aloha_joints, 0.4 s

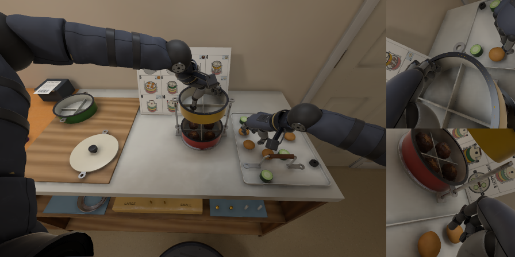R joints 79 48 -89 108 65 -50 8, 549 -124 927, 17 -11 -98, 56 83 0, 31, tips 15 15 124, 15 78 126, 6 44 74, -10 40 66, -21 39 60. L joints -65 147 65 102 86 -48 38, 567 75 1032, -3 5 -100, -83 55 6, 96, tips 14 11 121, 22 -131 106, 4 -130 108, -12 -131 105, -30 -124 85. Torso joints 692. Base. Head 12 48. Camera 128 16 1402, 65 14 -74, 21 -98 0
[-1.139, 2.560, 1.130, 1.774, 1.505, -0.836, 0.672, 1.00, 0.014, 0.011, 0.121, 0.022, -0.131, 0.106, 0.004, -0.130, 0.108, -0.012, -0.131, 0.105, -0.030, -0.124, 0.085, 1.381, 0.837, -1.553, 1.893, 1.128, -0.871, 0.132, 0.32, 0.015, 0.015, 0.124, 0.015, 0.078, 0.126, 0.006, 0.044, 0.074, -0.010, 0.040, 0.066, -0.021, 0.039, 0.060, 0.692, 0.000, 0.000, 0.000, 0.210, 0.836]

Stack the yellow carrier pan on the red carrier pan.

[-1.146, 2.559, 1.126, 1.779, 1.489, -0.830, 0.682, 1.00, 0.027, 0.057, 0.079, 0.023, -0.132, 0.105, -0.001, -0.152, 0.089, -0.016, -0.151, 0.085, -0.031, -0.125, 0.083, 1.380, 0.838, -1.553, 1.895, 1.126, -0.871, 0.134, 0.32, 0.015, 0.015, 0.124, 0.015, 0.078, 0.126, 0.006, 0.044, 0.074, -0.010, 0.040, 0.066, -0.021, 0.039, 0.060, 0.692, 0.000, 0.000, 0.000, 0.210, 0.836]
